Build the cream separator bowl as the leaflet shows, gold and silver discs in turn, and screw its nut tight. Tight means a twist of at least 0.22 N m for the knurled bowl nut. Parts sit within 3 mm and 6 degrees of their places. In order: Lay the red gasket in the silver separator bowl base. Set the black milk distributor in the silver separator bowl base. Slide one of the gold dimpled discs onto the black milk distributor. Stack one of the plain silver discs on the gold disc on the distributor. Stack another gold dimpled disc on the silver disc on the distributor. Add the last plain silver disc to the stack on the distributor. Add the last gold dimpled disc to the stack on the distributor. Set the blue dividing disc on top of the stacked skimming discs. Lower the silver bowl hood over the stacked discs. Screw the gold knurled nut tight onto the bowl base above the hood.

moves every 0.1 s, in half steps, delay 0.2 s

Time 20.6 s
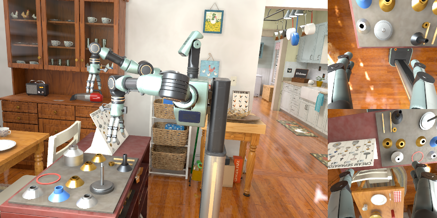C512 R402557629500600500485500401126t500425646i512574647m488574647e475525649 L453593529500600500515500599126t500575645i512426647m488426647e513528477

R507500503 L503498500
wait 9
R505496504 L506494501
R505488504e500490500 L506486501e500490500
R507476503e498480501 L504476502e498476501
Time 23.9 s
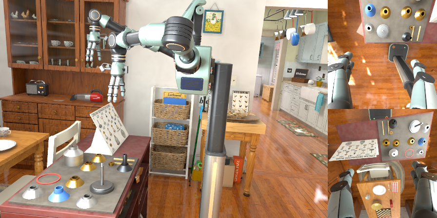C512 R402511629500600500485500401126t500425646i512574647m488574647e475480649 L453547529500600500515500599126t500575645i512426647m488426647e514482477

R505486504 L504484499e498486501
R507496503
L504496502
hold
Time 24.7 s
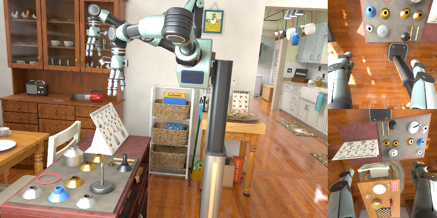C512 R402506629500600500485500401126t500425646i512574647m488574647e475473649 L453542529500600500515500599126t500575645i512426647m488426647e513476477

B498500521
B496500533
B495500544
B494499553
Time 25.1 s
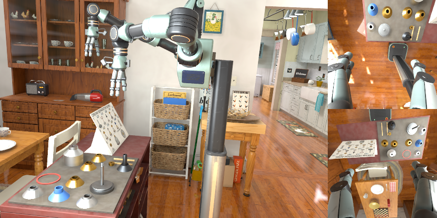C512 R401506624500600500488500401126t500425646i512574647m488574647e474473647 L456542527500600500512500599126t500575645i512426647m488426647e518477476

B494499561
B493499568
B493499573
B492499576
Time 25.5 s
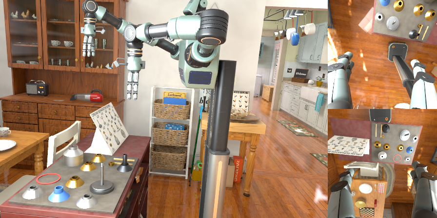C512 R404506595500600500506500400126t500425646i512574647m488574647e471473633 L476542509500600500494500600126t500575645i512426647m488426647e541477471

B492499578
B492499578
B492499575
B492500571
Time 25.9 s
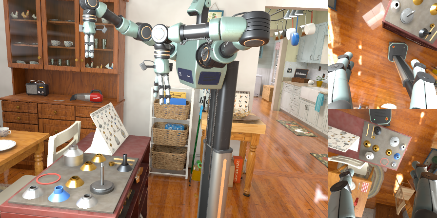C512 R412506565500600500526500403126t500425646i512574647m488574647e471473614 L500542495500600500474500597126t500575645i512426647m488426647e576477472

B494500562
B495499554
B495499546
B496500535
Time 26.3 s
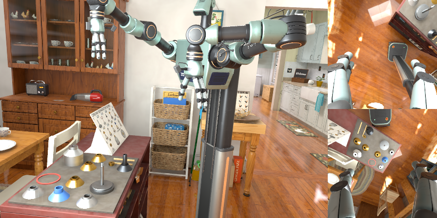C512 R429506536500600501546501411126t500425646i512574647m488574647e475473595 L529542486500600500454500589126t500575645i512426647m488426647e608477479

B498500523
B499500512
B500499507
B502498512
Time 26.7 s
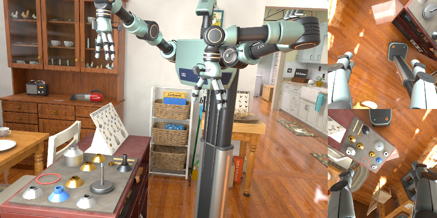C512 R439506522500600500556500417126t500425646i512574647m488574647e479473587 L545542483500600500444500583126t500575645i512426647m488426647e623476485

B503495524
B504493536
B506491547
B508490557
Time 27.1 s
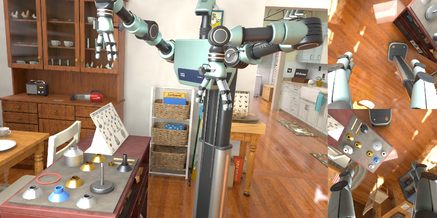C512 R442506516500600500560500420126t500425646i512574647m488574647e479473583 L550542483500600500440500580126t500575645i512426647m488426647e628476488

B508489565
B509488570
B510487575
B510486577
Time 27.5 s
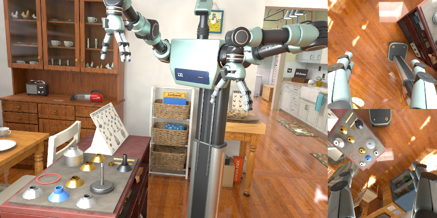C512 R456506497500600500573500432126t500425646i512574647m488574647e480473571 L568542484500600500427500568126t500575645i512426647m488426647e642476502

B510486577
B510487575
L502498506 B509487572
B508488566
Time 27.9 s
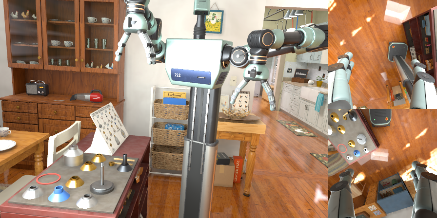C512 R479506476500600500587500451126t500425646i512574647m488574647e484473554 L590542490500600500413500549126t500575645i512426647m488426647e658476524

B507489560
B506491551
B505493541
B504495530
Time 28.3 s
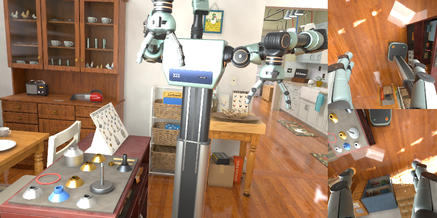C512 R501506464500600500595500469126t500425646i512574647m488574647e492473541 L607542499500600500405500531126t500575645i512426647m488426647e668478547

B503497519
hold
hold
hold
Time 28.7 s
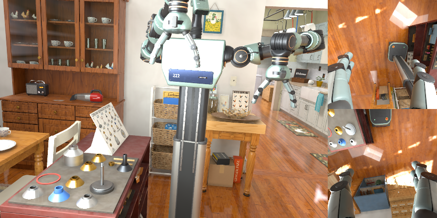C512 R510506460500600500597500476126t500425646i512574647m488574647e496473535 L614542503500600500403500524126t500575645i512426647m488426647e671477558

hold
hold
R497500507
R497504502499502496500
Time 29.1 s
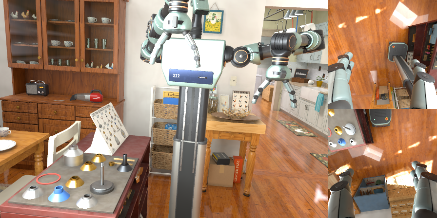C512 R510506460500600500597500477126t500425646i512574647m488574647e496473534 L614542503500600500403500523126t500575645i512426647m488426647e671477558

R497508500498502494500
R496512495497504490500e490522490
R496516491497506485500e486532488
R495520486496506484500e483534490
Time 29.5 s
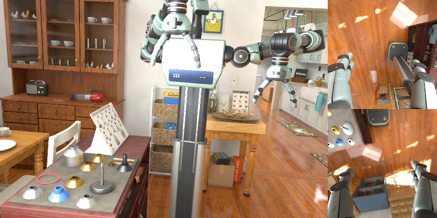C512 R511507459503600499597497475126t500425646i512574647m488574647e496474534 L614542503500600500403500523126t500575645i512426647m488426647e671477558

R496522484494508482500
R493526483494510477500
R490528483494512475500
R488532479493514473500
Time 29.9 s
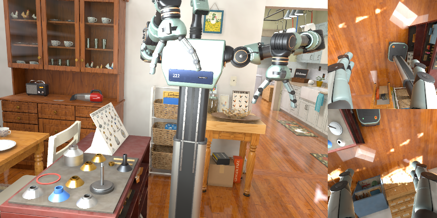C512 R510511454516599495594484470126t500425646i512574647m488574647e492481532 L614542503500600500403500523126t500575645i512426647m488426647e671477558

R485534479493514473500
R482538481493516470500
R478538484494518467500
R473540487494520467500
